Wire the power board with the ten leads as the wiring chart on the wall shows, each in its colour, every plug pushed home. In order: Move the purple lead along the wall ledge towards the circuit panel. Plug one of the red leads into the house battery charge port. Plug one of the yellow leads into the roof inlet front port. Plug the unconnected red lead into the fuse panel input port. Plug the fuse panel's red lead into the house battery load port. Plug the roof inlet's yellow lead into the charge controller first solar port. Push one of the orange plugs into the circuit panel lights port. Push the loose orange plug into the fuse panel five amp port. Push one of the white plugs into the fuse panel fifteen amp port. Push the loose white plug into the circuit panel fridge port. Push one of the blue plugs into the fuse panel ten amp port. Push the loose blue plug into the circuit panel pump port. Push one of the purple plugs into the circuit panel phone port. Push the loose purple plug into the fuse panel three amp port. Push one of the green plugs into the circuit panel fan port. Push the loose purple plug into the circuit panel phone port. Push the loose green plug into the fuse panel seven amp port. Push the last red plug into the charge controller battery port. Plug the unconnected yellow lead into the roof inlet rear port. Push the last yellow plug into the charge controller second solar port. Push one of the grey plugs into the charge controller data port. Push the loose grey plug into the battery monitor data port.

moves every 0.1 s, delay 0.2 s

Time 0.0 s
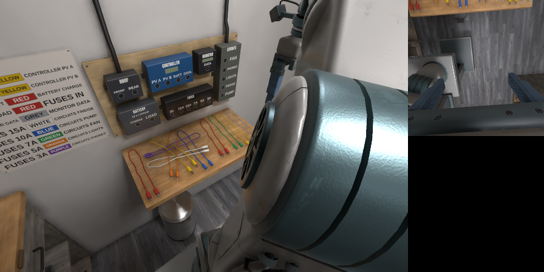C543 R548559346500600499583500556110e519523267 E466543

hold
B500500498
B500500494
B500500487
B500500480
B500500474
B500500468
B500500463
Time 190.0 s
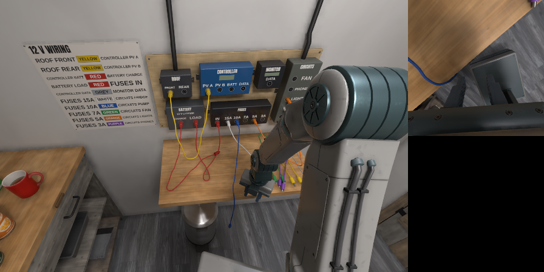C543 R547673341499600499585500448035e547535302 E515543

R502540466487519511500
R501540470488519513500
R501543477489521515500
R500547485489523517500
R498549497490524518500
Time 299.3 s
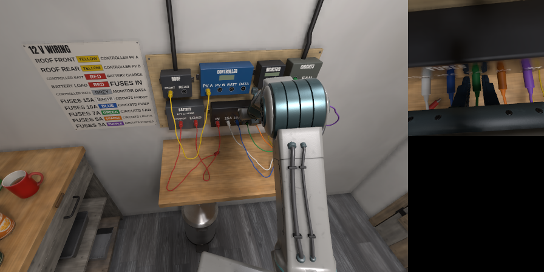C543 R549641425494585553599500511019e538548319 E515543

R500500495
hold
hold
R500500500500500500481
hold
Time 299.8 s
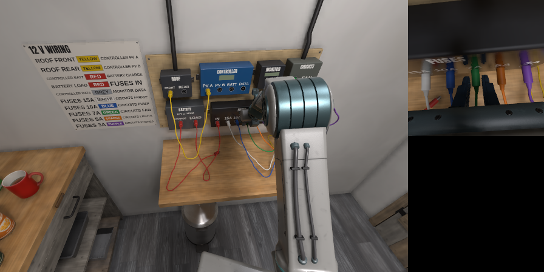C543 R549641423494585553599500511019e538547318 E515543

hold
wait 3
R500500502
R500500504501500500500
R500500506
R499500508502500500500
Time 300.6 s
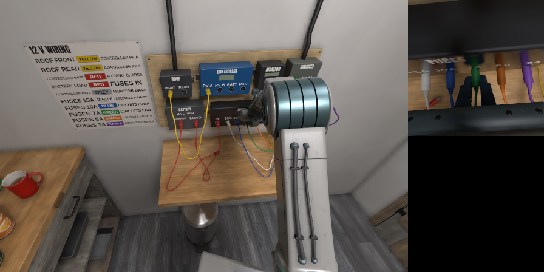C543 R549642423494585553599500511012e538547318 E515543

R499500509
hold
hold
R500500503501500500500
R501500498500500500500
R501500497
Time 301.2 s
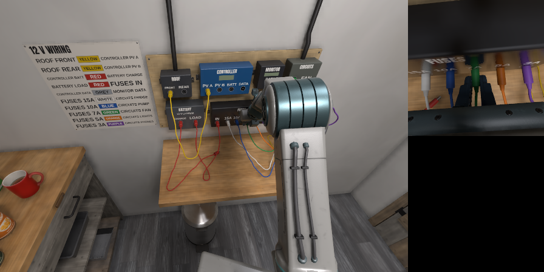C543 R549642424494585553599500511012e538547319 E515543

hold
R500500498499500500500
hold
hold
R500500499500500500512
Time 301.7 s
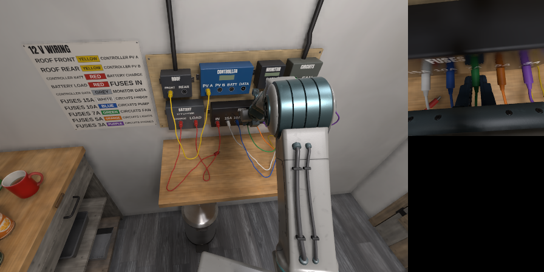C543 R550642423494585553599500511012e539547317 E515543

hold
R501498497
R501494494
R501489486
R501485477500500500516
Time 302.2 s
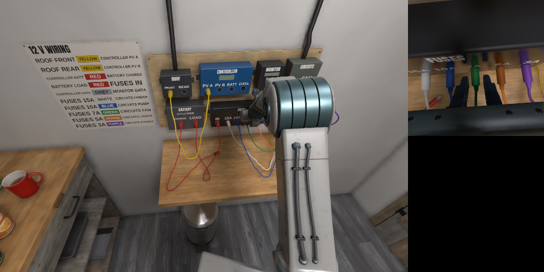C543 R550641422494585553599500511024e539546317 E515543

R498485468501501500500
R493486462502502500500
R486487456503504500500
R479490453505505500510
R474496453505505500500
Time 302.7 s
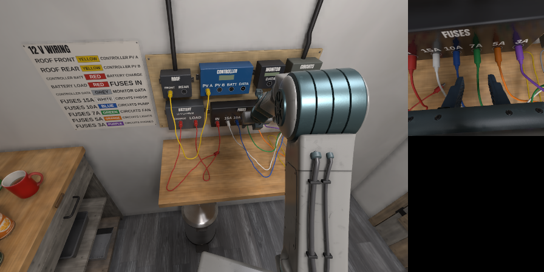C543 R549634409495584554600500510040e539537305 E515543

R472504456505505501500
R470514462504504501500
R469521466504504500500
R469524469503504500500
R469524470503503500500
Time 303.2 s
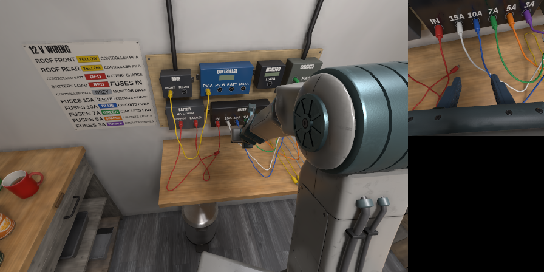C543 R535634385499578562600500501050e536528285 E515543

R471524471503503500500
R473523473503503500500
R478517480502502500500
R486511487501501500500
R494505494
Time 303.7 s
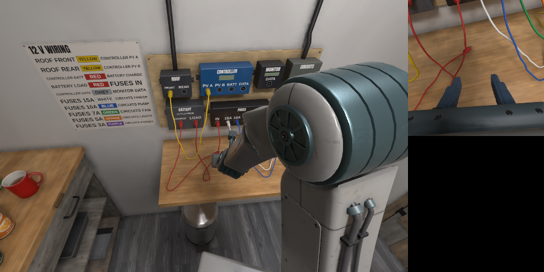C543 R519647369503574567600500495050e528529285 E515543

hold
hold
R500500500
R499500500500501500485
R492502500501504500500
R482505499502508499500e482506505
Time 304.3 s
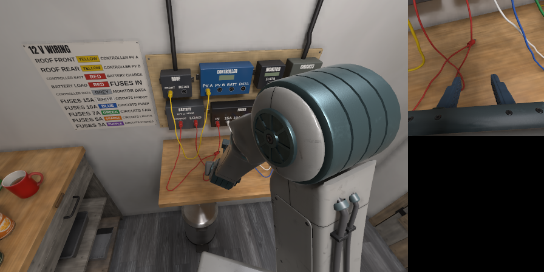C543 R515650366504573568600500494050e526529286 E515543

R467509499502514499500
R456512498503519499500
R452512497503520499500
R454512496503520499500
R456512497503520499500
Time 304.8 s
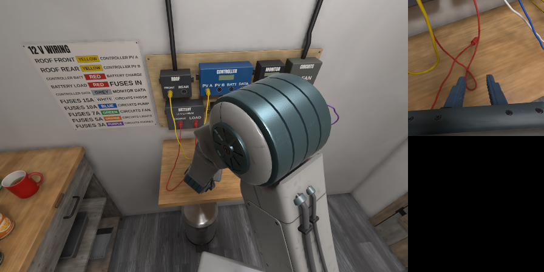C543 R502653366518571568597500474035e512534289 E515543

R458513498503520499500
R469516501502516499500
R484518506501511499500
R498518511
R507518514
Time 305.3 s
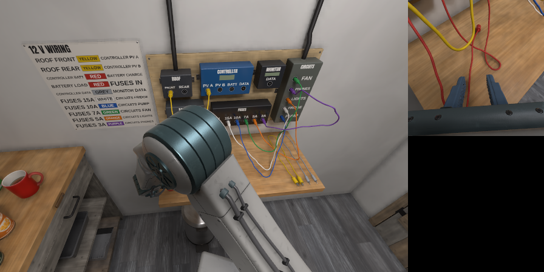C543 R481660365543567561582500443035e492549295 E515543

R511516514
R511514513
R508512511
R507510509
R506507507
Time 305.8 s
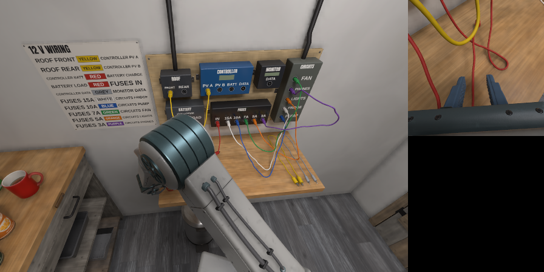C543 R482669371546566559579500439035e488557301 E515543

R505505505500500500464
hold
hold
hold
hold
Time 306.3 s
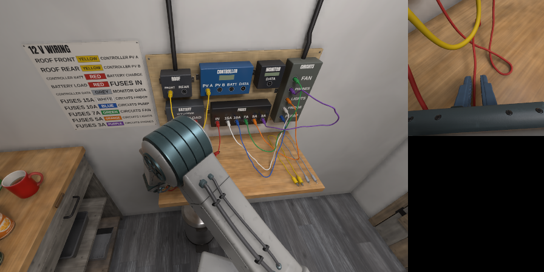C543 R485673375546566559579500439003e488559304 E515543

R498499497
R495497493
R490493487
R487491483
R485490479
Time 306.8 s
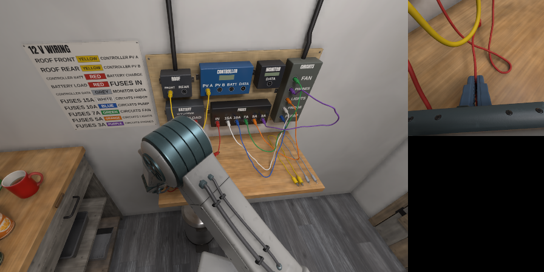C543 R484672373546566559579500439003e488559303 E515543

R484490477
R484490476500499500500e496492484
R486493475499497501500e497491483
R488496472498495501500
R491499471498493501500
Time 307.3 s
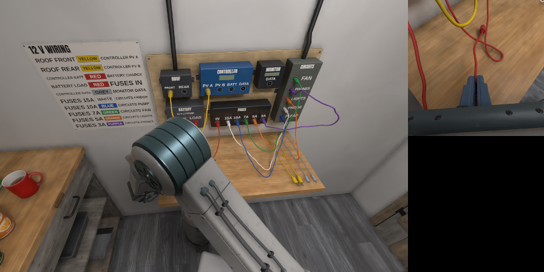C543 R476667362545566560580500440003e486555297 E515543

R492501469498492501500
R492502468497492502500
R493505469497492502500
R495507470497492501500
R496509473497492501500
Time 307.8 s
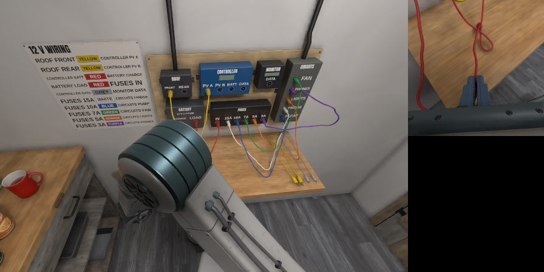C543 R471667346536569562587500450003e487549288 E515543

R496510476498493501500
R497508483499495501500
R498505489499497501500
R500502495
hold
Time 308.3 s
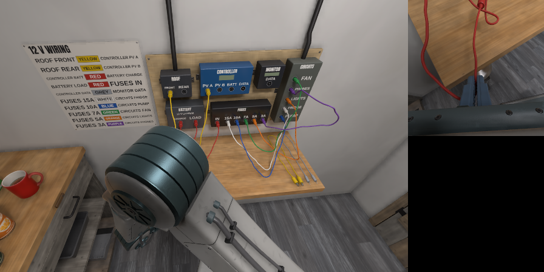C543 R468671333526572564593500462003e486548283 E515543

hold
hold
hold
hold
hold
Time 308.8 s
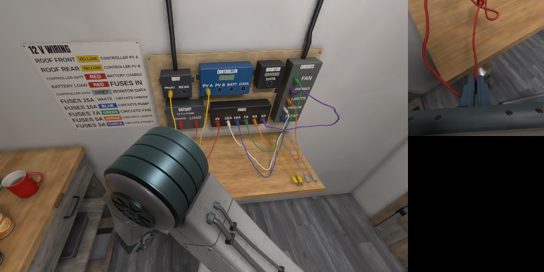C543 R468672332525573563593500463003e486548283 E515543

hold
hold
hold
hold
hold
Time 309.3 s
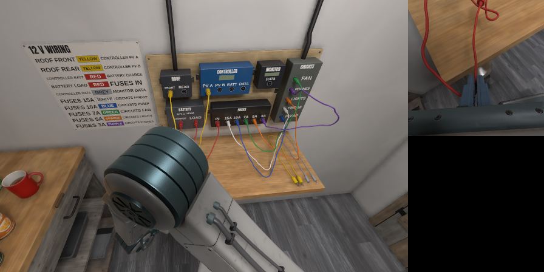C543 R468672332525573563593500463003e486548283 E515543

hold
R499495501497498501500
R498488502493496502500
R499480505488493504500
R498473507484491505500
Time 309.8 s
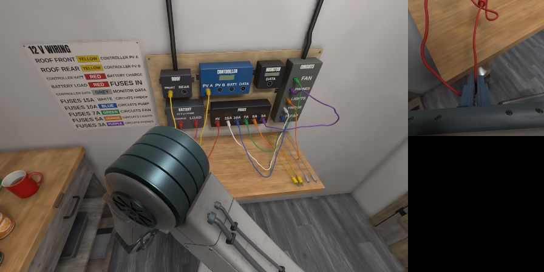C543 R468671332524574563593500464003e487547283 E515543

R497468508481490505500
R495465508479488505500
R495466508480488504500
R496469508482489503500
R497477505486491502500
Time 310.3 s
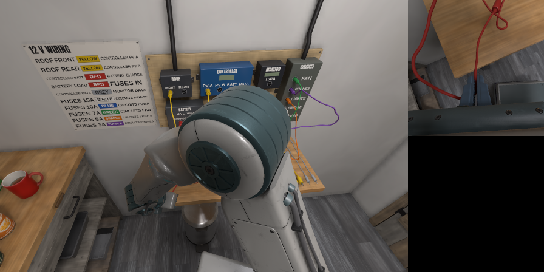C543 R466657335509591540598499480003e510534287 E515543

R498484503490494501500
R499492501495497501500
hold
R500500500
hold
